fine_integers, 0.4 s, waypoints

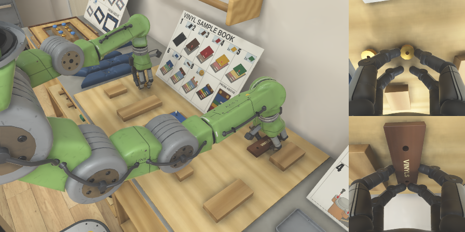R 749 -210 811, 40 0 -92, 1 100 0, 39, tips 18 -27 146, 18 27 146, -18 8 141, -18 -9 141. L 570 313 805, 0 0 -100, -12 -99 0, 21, tips 18 19 147, 18 -18 147, -18 -13 145, -18 13 146. Base. Camera 120 -510 1447, 45 60 -66, 81 -59 2
74881,-21040,81134,64,27264,-49,3859,1839,-2727,14593,1842,2732,14590,-1842,841,14126,-1842,-896,14132,56958,31322,80518,31341,-1938,-19,2100,1843,1881,14699,1842,-1819,14677,-1842,-1289,14526,-1842,1264,14550,0,0,0

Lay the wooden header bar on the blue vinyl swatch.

74943,-21089,83118,60,27256,-65,2394,1839,-1827,14396,1842,1366,14282,-1842,1427,14328,-1842,-1447,14350,56957,31321,80526,31334,-1938,-19,592,1843,1485,14585,1842,-1296,14529,-1842,-1272,14521,-1842,1247,14546,0,-3,2
